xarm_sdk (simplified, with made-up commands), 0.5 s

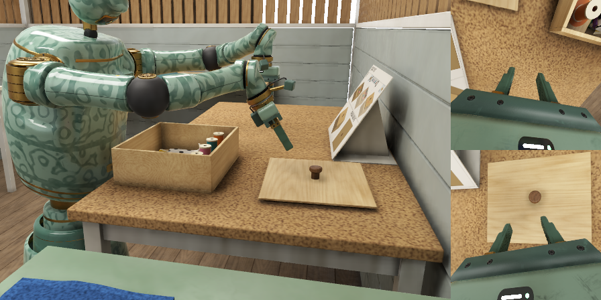R 693 -6 907, 50 14 -85, 25 -97 -1, 60. L 582 250 961, 0 0 -100, -100 0 0, 46. Base. Camera 798 -1072 1202, -24 93 -29, 97 25 0
right.set_servo_cartesian([693.4, -6.1, 906.7, -179.7, -31.4, 14.4])
right.set_gripper_position(464)
left.set_servo_cartesian([581.7, 249.6, 961.5, -179.9, 0.2, -90.0])
left.set_gripper_position(352)
base.move(0.0, 0.0, 0.0)

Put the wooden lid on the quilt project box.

right.set_servo_cartesian([748.9, -23.3, 881.4, -180.3, -39.7, 18.6])
left.set_servo_cartesian([581.6, 249.4, 961.5, -180.0, 0.2, -90.0])
base.move(0.2, 0.0, 0.0)
